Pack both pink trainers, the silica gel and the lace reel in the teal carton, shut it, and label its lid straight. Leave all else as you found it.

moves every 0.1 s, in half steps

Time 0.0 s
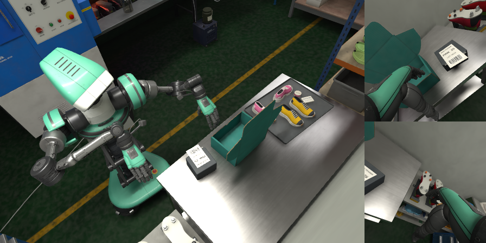C552 R431735367500600500556500417096t515488623i521606624m504606625r487607622l472604602e341707353 L503750441500600500443500582096t515512623i521394624m504394625r487393622l472396602e464763513

hold
R498492501 L498492501
R499476503e495472507 L498476501e498484497
R499458503499500498500e491448512 L498460501499500498500e495466496
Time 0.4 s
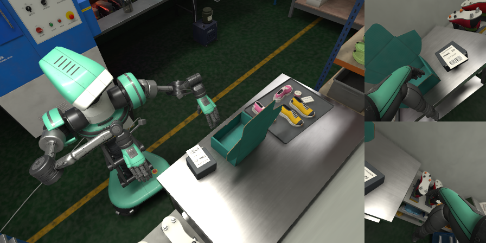C552 R431731367500600500556500417096t515488623i521606624m504606625r487607622l472604602e341705353 L503746441500600500443500582096t515512623i521394624m504394625r487393622l472396602e464761513

R497446504e490438515 L499448503e496452500
R497450502e492446514 L497448504500500500500e500450500
R500452500e495450512 L500452500e502452499
R503462496e495454512 L501462497e497458499
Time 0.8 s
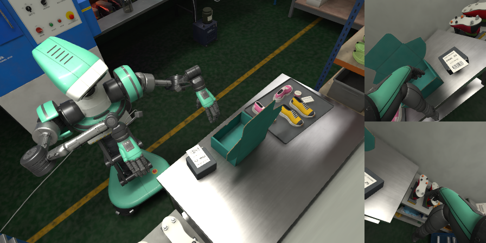C552 R431720368500600499556499417096t515488623i521606624m504606625r487607622l472604602e339692357 L503735441501600499443501582096t515512623i521394624m504394625r487393622l472396602e464751513

R503476496501500502500e495460507 L503474496e491466500
Re496474505 L501488497501500502500e491480500
hold
hold
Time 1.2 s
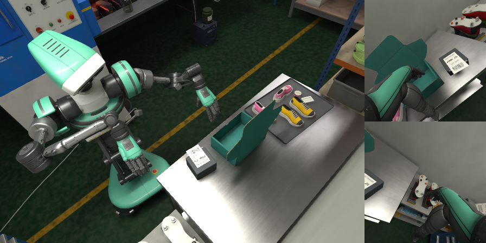C552 R431718367500600500556500417096t515488623i521606624m504606625r487607622l472604602e338686358 L503733441500600500443500582096t515512623i521394624m504394625r487393622l472396602e463746513

hold
hold
hold
R498498501
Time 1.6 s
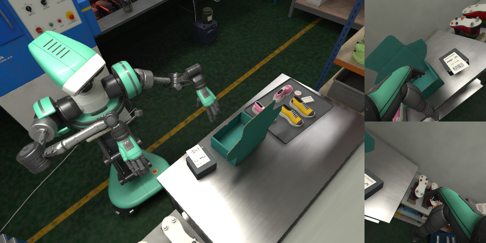C552 R431718367500600500556500417096t515488623i521606624m504606625r487607622l472604602e338686358 L503733441500600500443500582096t515512623i521394624m504394625r487393622l472396602e463746512

R497500504504500500500
R497506506511500499500
R497508511516500496500e488502495
R494510517522502495500e481498495
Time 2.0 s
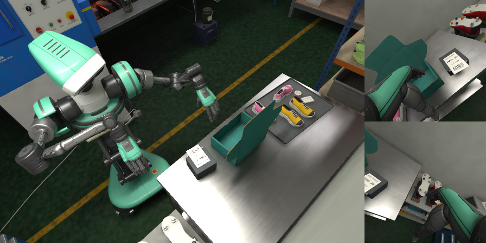C552 R430720369502600509556506418096t515488623i521606624m504606625r487607622l472604602e337687357 L503733441500600500443500582096t515512623i521394624m504394625r487393622l472396602e463746512

R491510521529502495500e477502492
R489512529536502494500e474508490
R488508532543506490500e469506490
R486506537550508491500e466510489
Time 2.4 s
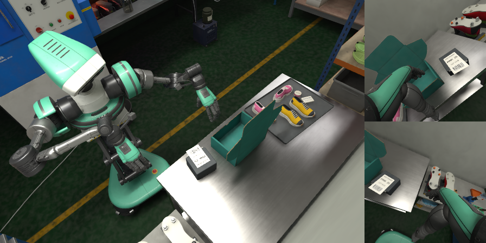C552 R428722377508593536554526420096t515488623i521606624m504606625r487607622l472604602e331688355 L503733441500600500443500582096t515512623i521394624m504394625r487393622l472396602e463746512

R485496543554510490500e464514488
R484488545560512489500e455512489
R484478545567516488500e453514490
R484466541572520490500e454516491
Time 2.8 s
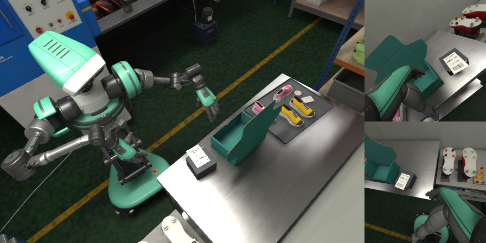C552 R426718388521566572550556434096t515488623i521606624m504606625r487607622l472604602e322691352 L503733441500600500443500582096t515512623i521394624m504394625r487393622l472396602e463746512

R484448537577524489500e448516492
R483436528582528491500e442518495
R485424515586532491500e442516498
R486418499592534492500e438522500 Le500502500
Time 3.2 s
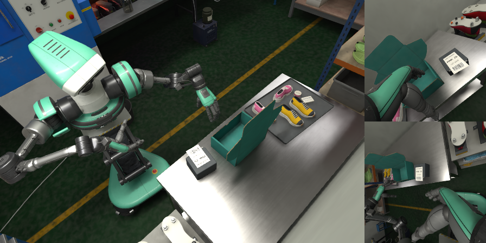C552 R424701394542512590544584468096t515488623i521606624m504606625r487607622l472604602e310694351 L503733441500600500443500582096t515512623i521394624m504394625r487393622l472396602e463746512

R486406478596538495500e435520502
R482408455599540497500e434522505
R479408434602542498500e432520510
R475420411606542501500e434520514
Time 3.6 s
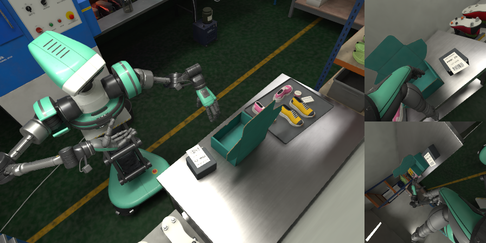C552 R421679382566452558544587521096t515488623i521606624m504606625r487607622l472604602e296698353 L503733441500600500443500582096t515512623i521394624m504394625r487393622l472396602e463746512

R471432390606542501500e430520518
R464452374607544502500e432520522
R454470363609544503500e432520526
R443490353612544504500e434520530
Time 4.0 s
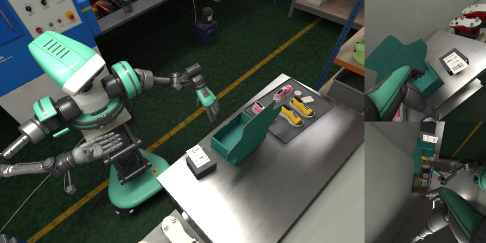C552 R412669351575435485557552563096t515488623i521606624m504606625r487607622l472604602e282702358 L503733441500600500443500582096t515512623i521394624m504394625r487393622l472396602e463746512

R431508346612546504500e441518533
R417526347613548501500e440516536
R400540354613550497500e443514541
R387554366613550494500
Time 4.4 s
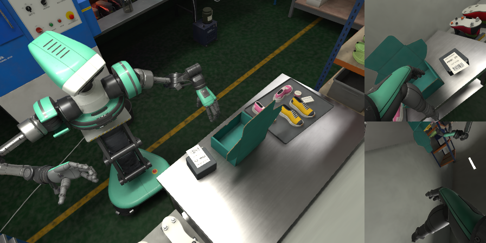C552 R393678316557478421581496559096t515488623i521606624m504606625r487607622l472604602e269705365 L503733441500600500443500582096t515512623i521394624m504394625r487393622l472396602e463746512

R374562385614550491500
R369564413608550488500
R371564441601548487500
R377560468592544485500
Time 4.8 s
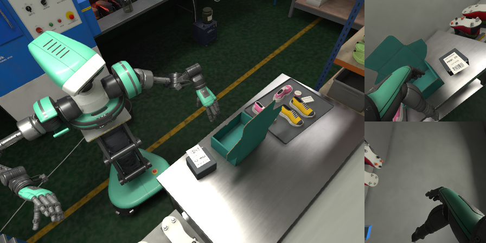C552 R364695299528544415591459508096t515488623i521606624m504606625r487607622l472604602e259707375 L503733441500600500443500582096t515512623i521394624m504394625r487393622l472396602e463746512

R388554489585540485500
R401548507576536485500
R412540519568532487500
R424534528562528488500
